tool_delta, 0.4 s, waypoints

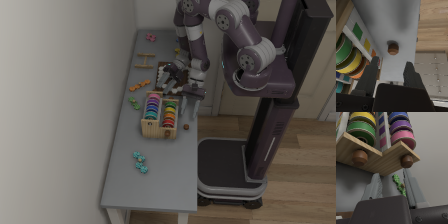R -29 1024 1053, -55 32 -77, -54 -84 3, 40. L 90 1036 909, -21 81 -55, 93 -1 -37, 46. Base. Camera 1106, 0 75 66, 100 0 0

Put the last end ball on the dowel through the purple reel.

R501512503469500458500 L499500501500501500500 B500500500
